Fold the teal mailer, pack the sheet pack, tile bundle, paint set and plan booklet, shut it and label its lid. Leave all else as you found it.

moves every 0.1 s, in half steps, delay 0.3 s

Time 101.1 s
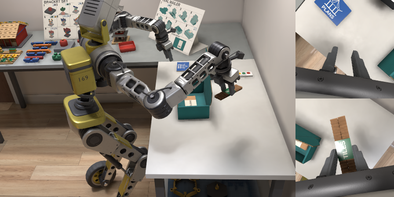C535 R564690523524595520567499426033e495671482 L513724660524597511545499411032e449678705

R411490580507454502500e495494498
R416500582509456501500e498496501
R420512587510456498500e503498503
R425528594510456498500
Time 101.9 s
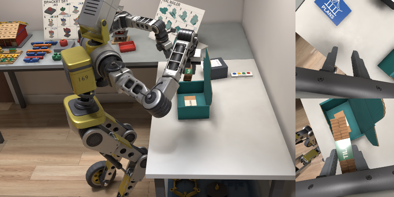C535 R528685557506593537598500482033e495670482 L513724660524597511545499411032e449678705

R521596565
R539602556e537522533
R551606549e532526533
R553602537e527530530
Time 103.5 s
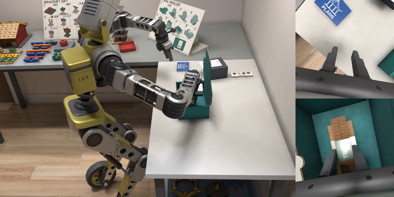C535 R535748587501591540600500497033e511686498 L513724660524597511545499411032e449678705

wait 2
R500486500 L481488512507488495500
R500468500 L460476524518476491500
R500446500 L449468533526464483500
R496432500e499488498 L447466536530456478500e490466506
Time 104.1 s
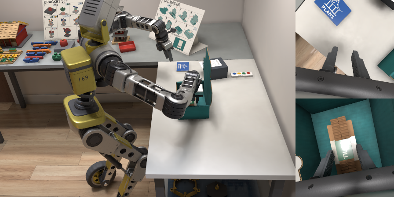C535 R535748587501591541600500497050e511686498 L513724660524597511545499411032e449678705

R473422502e496470491 L449464535530452473500e496442500
R450420504 L451464534530454471500e500424494
R448434505 L449464533531456469500e502418489
R458454503 L447464534528460468500e502424482
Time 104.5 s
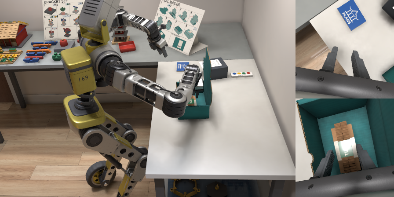C535 R535738587501591541600500497050e510683497 L503718666529590533565507424032e446673707

R477476502 L452466530521468472500e495438487
L460472524515478479500e492454490
L477486513e493472494
L491496504504496499500e499490498
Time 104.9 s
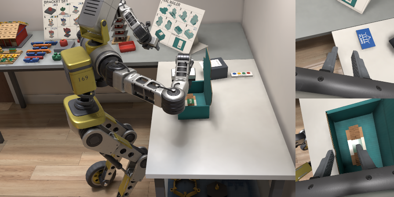C535 R525724588501591540600500497050e509678495 L492710673533572561587503450032e446657705

R500500500 L498500501
hold
hold
B499500497
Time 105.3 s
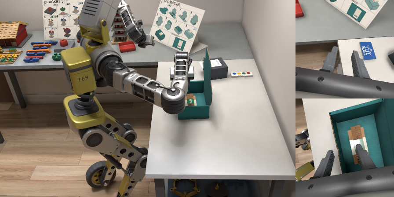C535 R524723588501591541600500497050e510677495 L486706677533564569591497459032e444650703

B499500492
B500500485
B501500479
L502500499 B500500473
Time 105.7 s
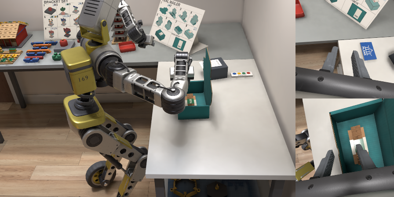C535 R524723588501591540600500496050e509677495 L487706676533564570591498459032e445651703

R499500498 B500500467
B500500461
B500500456
B500500450
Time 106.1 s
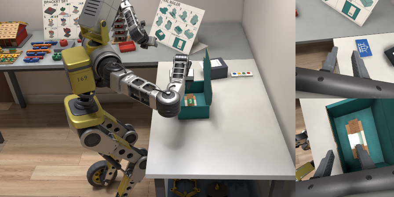C535 R524723582504591540600500491050e504677490 L492706672537564568589498454032e451651701

L499500498 B500500445
B500500441
B500500437
R499500498 B500500432
